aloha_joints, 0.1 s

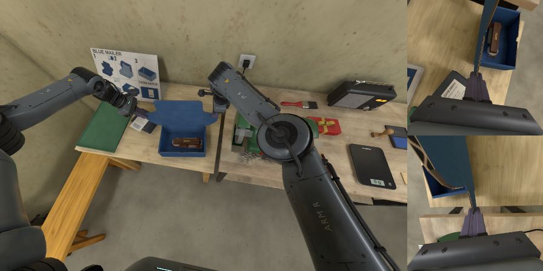R joints 91 -14 -127 30 -63 38 -135, 626 20 209, -2 14 -99, 99 15 0, 2. L joints 91 53 -115 67 -53 35 -150, 571 381 195, 7 -48 -88, -99 -15 0, 2. Torso joints 761. Base. Camera 220 10 832, 41 7 -91, 16 -99 0
[1.581, 0.918, -2.001, 1.165, -0.933, 0.620, -2.612, 0.02, 1.583, -0.238, -2.210, 0.532, -1.104, 0.657, -2.362, 0.02, 0.761, 0.000, 0.000, 0.000]

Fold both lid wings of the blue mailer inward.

[1.569, 0.959, -1.970, 1.224, -0.917, 0.568, -2.550, 0.00, 1.586, -0.199, -2.138, 0.589, -1.127, 0.578, -2.319, 0.01, 0.761, 0.000, 0.000, 0.000]
